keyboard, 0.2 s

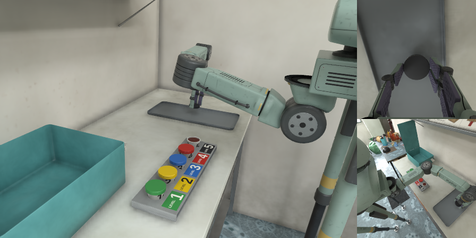R 99 400 1198, -7 100 5, 49 -1 87, 52. Base. Camera 459, 2 38 93, 100 -5 0

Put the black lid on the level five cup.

> a3 r22 s30 x2
